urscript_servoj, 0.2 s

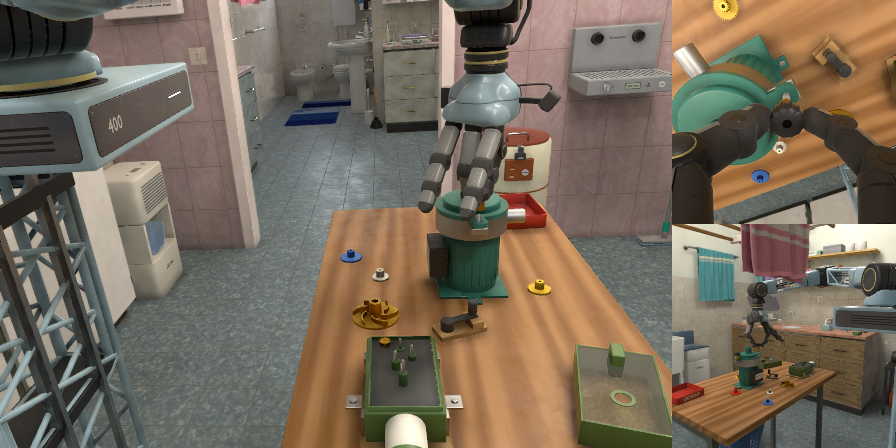R joints 42 81 80 114 -86 77 -167, 642 112 207, 0 0 -100, -52 -85 0, 22, tips 0 -21 176, 30 127 155, 0 24 178, -30 126 156. Torso joints 677. Base. Camera 486 -658 488, -8 92 -39, 100 6 -7
servoj([0.7334, 1.4206, 1.3907, 1.9965, -1.5038, 1.3467, -2.9195])
rq_move(219)
set_thumb([0.000, -0.021, 0.176])
set_index([0.030, 0.127, 0.155])
set_middle([0.000, 0.024, 0.178])
set_ring([-0.030, 0.126, 0.156])
set_torso([0.677])
set_base([0.000, 0.000, 0.0000])

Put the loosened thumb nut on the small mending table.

servoj([0.7452, 1.3925, 1.4286, 1.9995, -1.4616, 1.3691, -2.7071])
rq_move(244)
set_thumb([0.000, -0.009, 0.171])
set_middle([0.000, 0.005, 0.172])
set_base([0.000, 0.000, -0.0001])
